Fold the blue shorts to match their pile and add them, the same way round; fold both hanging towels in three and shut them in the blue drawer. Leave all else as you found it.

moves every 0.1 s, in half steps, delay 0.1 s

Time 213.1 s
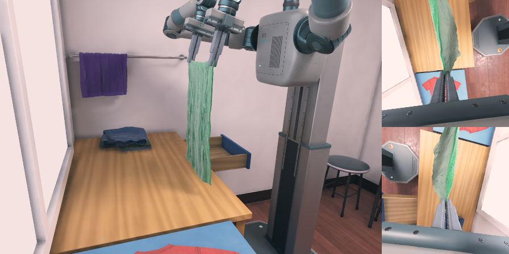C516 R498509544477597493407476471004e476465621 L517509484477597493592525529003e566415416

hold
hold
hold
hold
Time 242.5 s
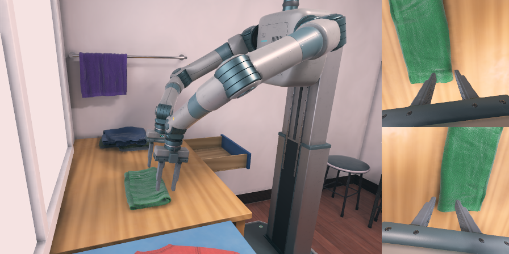C516 R460630530485599495406484470055e487532611 L477630477485599495594516530052e532513429

hold
hold
R502500499 L500500500
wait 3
R502508499 L503508501
R500520500 L502520499
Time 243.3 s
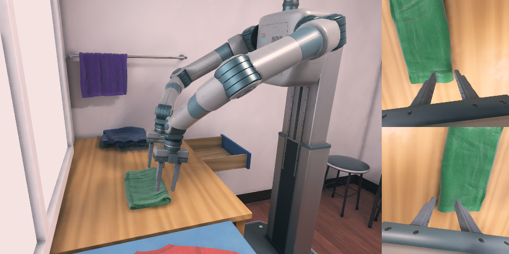C516 R460631530485599495406484470055e488532611 L476630477485599495594516530052e532513429

R500530500 L502530499
R500532500 L502534499
R500532500 L503534501500502500500
R500530500 L502532499
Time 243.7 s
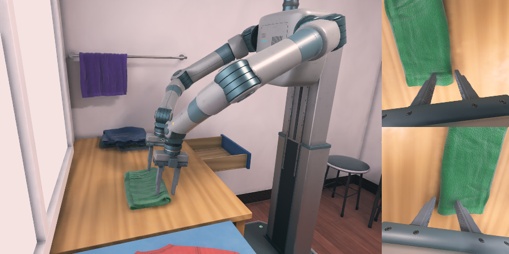C516 R460636530485599495406484470055e489535609 L476635477485599495594516530052e532516431

R502520499 L502522499
R502510499
L503500501501500502500
L503498501
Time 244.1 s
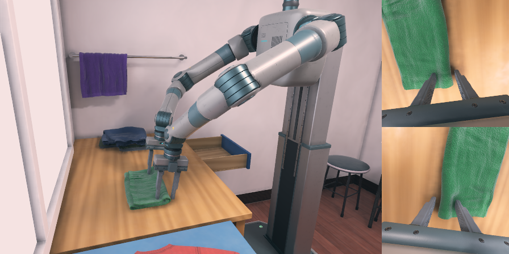C516 R460639530485599495406484470055e490537608 L476639477485599495594516529052e532519432

hold
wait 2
R501502502 L500500500
L500502500
R502504499 L501504502
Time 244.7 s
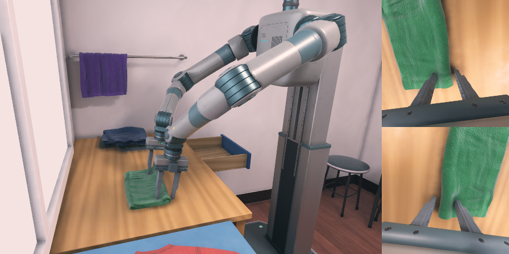C516 R460639530485599495406484470055e490537608 L476639477485599495594516529052e533519432

R502504499 L503504501
R502504499 L503506501
hold
R500502500
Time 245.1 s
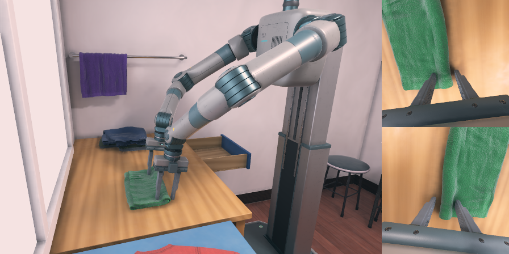C516 R460640530485599495406484470055e490537608 L476640477485599495594516529052e533520433

hold
hold
R500502500500500500493 L500502500500500500495
R497502499500500500487 L497502499500500500490
R495502498499500503500 L496502497
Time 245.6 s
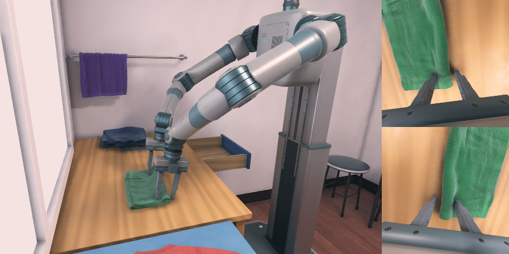C516 R459640530485599495406484470055e490537607 L476640477484599495594516529047e533520433

R496502497499500503495 L496502497499500503494
R495502498498500505500 L496502497498500505500
R496502497498500505494 L496502497498500505495
R495502498498500508500 L496502497498500508500
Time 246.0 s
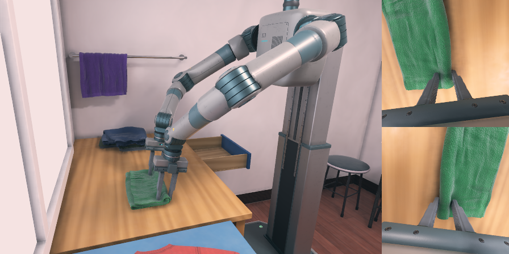C516 R458640529483598495406482471037e490538607 L475640477483598495594518529036e533520433

R497502499498500508495 L496502497498500508494
R496502500498500508500 L496502497498500508500
R496502500498500505494 L496502497498500505494
R495502498 L496502497
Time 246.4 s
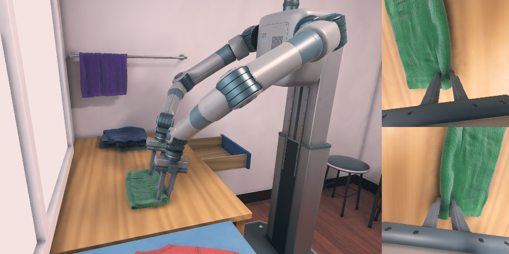C516 R458640529479597493407477471026e491538608 L474640477478597494593522529026e533521432

R496504500501500502493 L497504495498500501494
R496504500 L495504496
R496506500500500500492 L495506496500500500494
R494506501 L495506496
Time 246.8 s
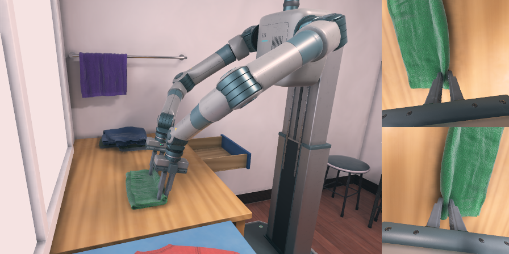C516 R457640528477597493407476471018e491538608 L473640477477597493593524529016e533521432

R494508501500500500493 L497508495500500500494
R496508500500500500493 L497508495500500500494
R496510502500500500495
R498508501500500500495
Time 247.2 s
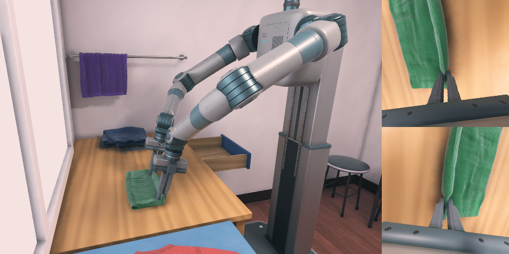C516 R456640528477597492408476471010e491538608 L472640476476597494593524529008e533521433

R499508503500500500495
hold
hold
R499510503
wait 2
R499498503502502499500 L502496495
R496484502 L501484493
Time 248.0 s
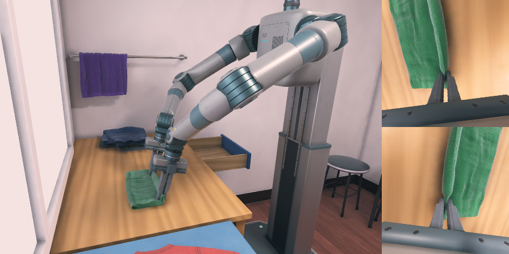C516 R456640528477597492408476470009e491538608 L472640476476597494593524529008e533521433

R496468502 L500468491497498499500
R496456502 L502454492
R501442502501502502500 L505440493
R504434503 L506432494e491452482
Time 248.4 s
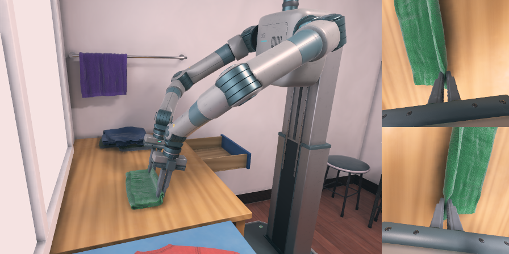C516 R455635528478597493407477471009e489536609 L471635475477597493593524529008e533518431

R508430502 L510430497e492450481
R507430505 L511428499
R510430506 L513430500499500498500
R514432506 L516430501
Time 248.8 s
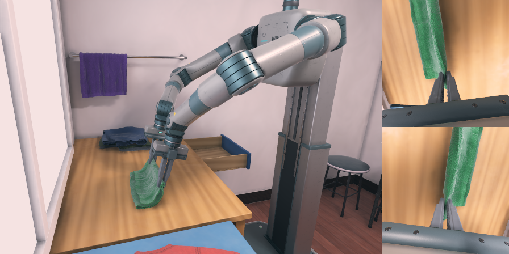C516 R456624528477597493407476471009e487531612 L473623475477597493593524529008e533510426

R517432507 L520432503
R523434510e485468515 L525434505
R529438512 L531438506
R537442514 L537444510
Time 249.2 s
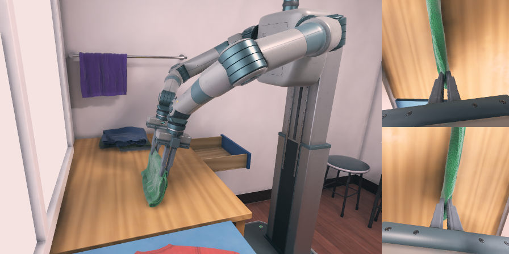C516 R459613529477597493407476471009e485526615 L476612476477597493593524529008e533503422

R542448516 L544448511
R545452517 L549452512
R546458519 L549456512e503472489
R545462517 L547462511
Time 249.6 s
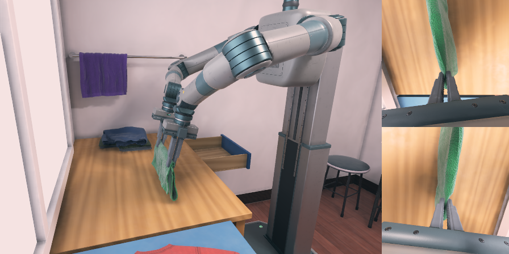C516 R466604531477597493407476471009e484523619 L482604478477597493593524529008e535498419

R540466515 L541466510
R533472512 L534472509
R521480509 L523482506
hold
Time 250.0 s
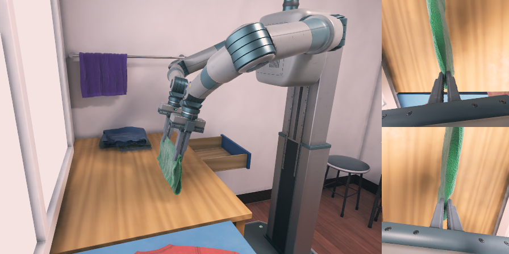C516 R472599533477597493407476471009e484521622 L489599480477597493593524529008e536494417

L506496499
hold
hold
hold
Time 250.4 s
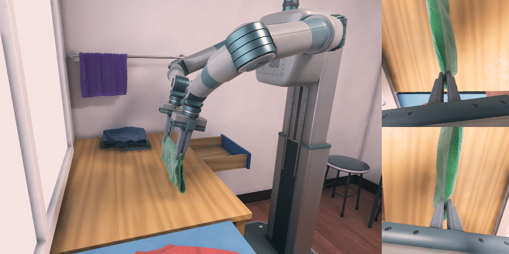C516 R473598534477597493407476471009e484520622 L489598480477597493593524529008e536494416

hold
hold
R501500502
hold
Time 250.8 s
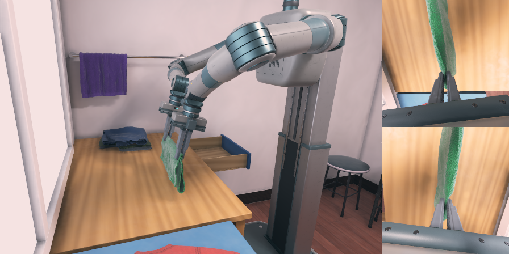C516 R473598534477597493407476471009e484520622 L489598480477597493593524529008e536494416

B500500499
B500500494
B500500487
B501500478
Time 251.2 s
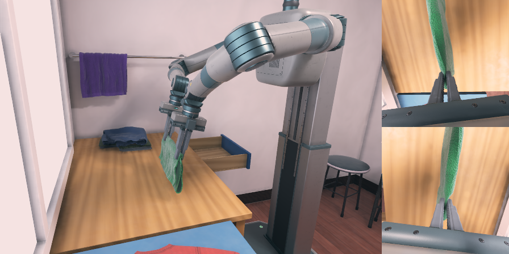C516 R473598535477597493407476472009e484521623 L489598482477597493593524528008e535494417

B501499470
B501499463
B501499456
B502499449
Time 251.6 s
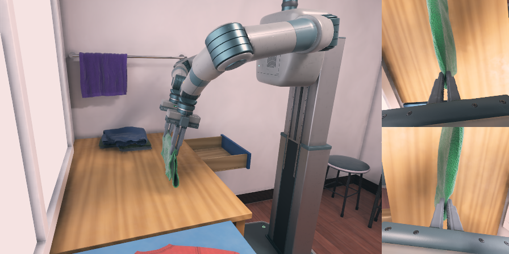C516 R471598549477597496405476481009e491521634 L482598494477597495595524519008e524494424

B502498442
B502498437
B502498432
B502499427
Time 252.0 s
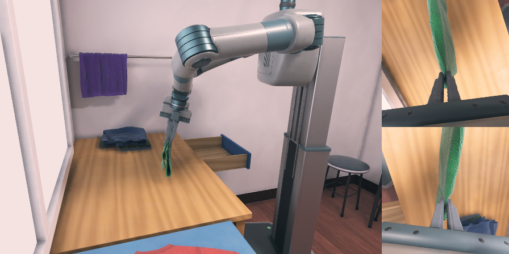C516 R473598575476597500403476498009e506521654 L474598519476597500597524502008e504494442

B502498423
B502498420
B502498418
B502498417
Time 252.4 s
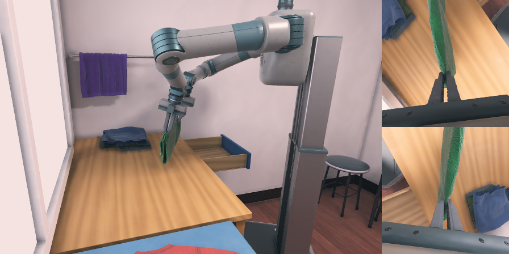C516 R482598608477597505405476520009e532521677 L470598553477597505595524480008e482494470

B502498416
B502498416
B502498417
B503498419
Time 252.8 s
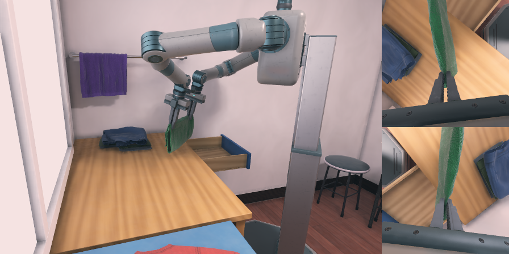C516 R500598639479597511413476543009e566521694 L475598589479597511587524457008e465494506

B502498421
B502498424
B502499428
B502499433
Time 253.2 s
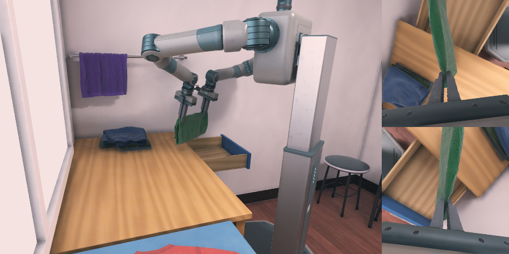C516 R524598664482597516426476562008e601521702 L488598621482597515574524438008e459494543

B502499438
B502498444
B501499451
B501499458
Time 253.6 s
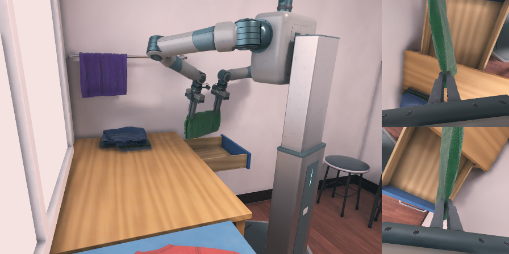C516 R545598679485597519438476575008e629521702 L502598643485597518562524425008e460494573

B501499464
B501499472
B500500480
B500500489
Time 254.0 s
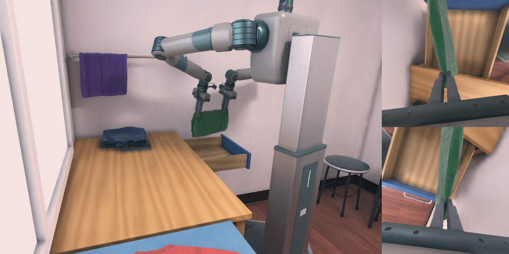C516 R557598685487597520445476580008e645521700 L511598653486597519555524420008e463494590

hold
hold
hold
hold
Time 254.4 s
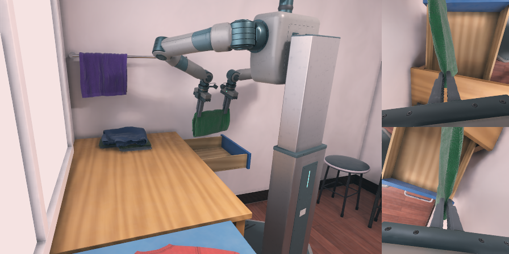C516 R560598686487597520447476581008e648521699 L513598655487597520553524419008e464494593

hold
R502498499500500500500 L502498499500500500500
hold
L501498497
hold
R500500500 L498500501
R497506504503506501500 L494506510501504502500
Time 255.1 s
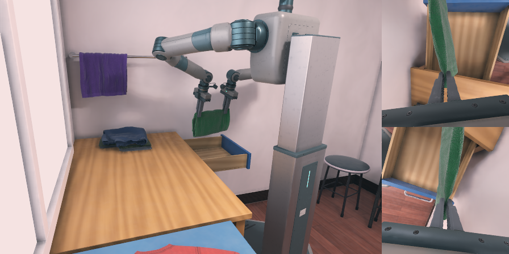C516 R560598686487597520446476581008e648520699 L513598655487597520554524419008e464494593

R494514506504508503500 L486514521504508503500
R491520509504512503500 L482520530504512503500
R489524513506516503500 L478526539506516503500
R486528516506518503500 L476528544506518503500
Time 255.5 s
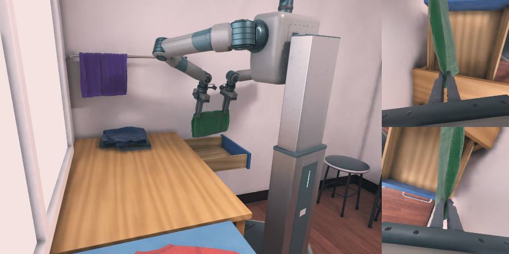C516 R559600687487597522449475582008e647522699 L511600658487597521551525418008e464495593

R484532517509520504500 L473532548509520504500
R483532518507520505500 L471532552509520504500
R483534520507520505500 L472534553509520504500
R484536522507520505500 L473536553509520504500e516518517
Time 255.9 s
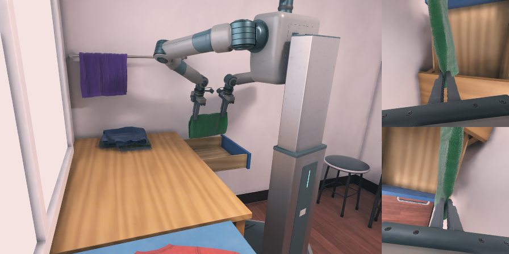C516 R557605690488596526457471585008e644526697 L507605665488596526543529414008e466498594

R484538522509518504500 L476540549509518504500
R487544523509512504500 L478544543509512504500
R488550524509508504500 L482550539507508505500
R489554526507504505500 L486554533507504505500
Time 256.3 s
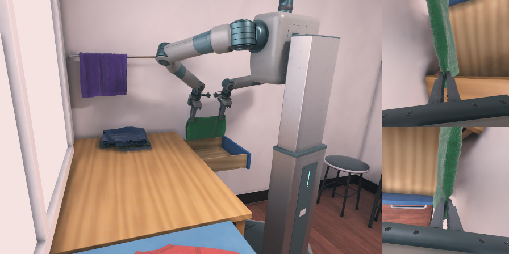C516 R554613694489594532467467588008e641531694 L503613675489594532533534412008e468501597

R489558526507502505500 L489558531508502502500
R490560528509500504500 L490560528508500502500
R491562525509500504500 L491562525508500502500
R492564520e483526480 L492564520506500503500
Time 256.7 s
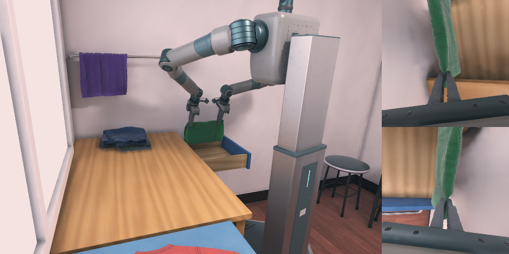C516 R552622699488593535469463587008e640535691 L500622681488593535531537413008e472509599

R495564516506502503500 L495564516506500503500
R497566511 L496564509
R499566503504500503500 L499564503505502502500
R502564495504500503500 L502564495e529546503
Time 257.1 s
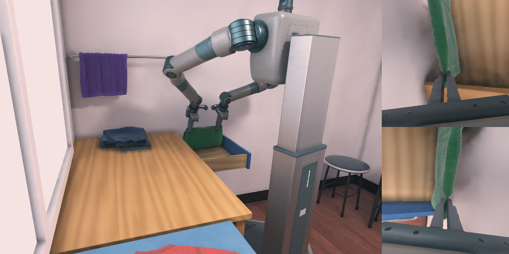C516 R550634702487591538469460586008e638540688 L499634684486592538531540414008e477518600

R506560486 L504562486
R509558475 L510558477503500501500
R513554468 L514556466
R515552460 L514552459
